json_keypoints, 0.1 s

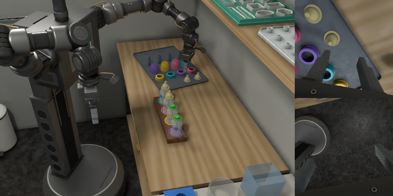R 394 -361 1180, 0 1 -100, 53 -85 0, 110. L 554 468 916, -1 -1 -100, -9 -100 1, 50. Base. Camera 854 -1061 1855, -27 75 -61, 94 35 1
{"right": {"points": [393.2, -361.8, 1299.5, 358.8, -306.2, 1179.7, 428.3, -416.1, 1179.3]}, "left": {"points": [554.6, 469.1, 1036.1, 550.8, 433.5, 916.3, 557.2, 503.2, 915.8]}, "base": [0.0, 0.0, 0.000]}

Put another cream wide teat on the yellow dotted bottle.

{"right": {"points": [393.4, -361.9, 1299.5, 359.0, -306.4, 1179.7, 428.5, -416.3, 1179.3]}, "left": {"points": [556.0, 498.5, 1013.0, 553.1, 464.2, 892.9, 559.1, 534.0, 893.2]}}
